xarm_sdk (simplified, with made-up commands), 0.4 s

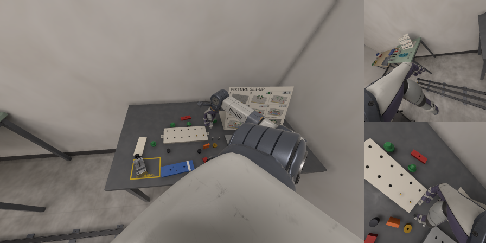R 328 -520 98, -39 30 -87, 73 -47 -49, 39, tips 15 20 124, 23 74 126, 6 74 126, -10 41 66, -21 40 59. L 332 511 484, 0 0 -100, -100 0 0, 96, tips 15 12 123, 21 -106 124, 4 -106 125, -13 -107 122, -28 -104 102. Base. Head -45 50. Camera 104 -54 722, 45 -45 -77, -71 -71 0
right.set_servo_cartesian([327.7, -519.8, 97.9, -150.5, -2.0, 56.1])
right.set_gripper_position(341)
right.move_thumb(15.3, 20.0, 124.4)
right.move_index(23.3, 73.6, 125.7)
right.move_middle(5.9, 73.5, 125.6)
right.move_ring(-9.6, 40.7, 65.8)
right.move_little(-21.1, 39.5, 59.4)
left.set_servo_cartesian([331.6, 510.9, 484.3, 179.9, 0.1, -90.0])
left.set_gripper_position(850)
left.move_thumb(15.0, 12.0, 123.1)
left.move_index(21.1, -105.6, 124.2)
left.move_middle(4.0, -106.2, 125.3)
left.move_ring(-12.6, -106.9, 121.5)
left.move_little(-28.2, -104.4, 102.2)
base.move(0.0, 0.0, 0.0)
head.move(-44.9, 50.1)

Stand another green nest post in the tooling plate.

right.set_servo_cartesian([405.5, -512.1, 93.4, -145.7, -12.6, 70.1])
right.set_gripper_position(342)
right.move_thumb(15.5, 20.0, 124.3)
right.move_middle(5.8, 73.7, 125.7)
right.move_ring(-9.7, 40.8, 65.4)
right.move_little(-21.8, 39.5, 58.8)
left.set_servo_cartesian([331.8, 510.8, 484.2, 180.0, 0.1, -90.0])
base.move(0.0, 0.1, 0.0)
head.move(-44.8, 50.1)
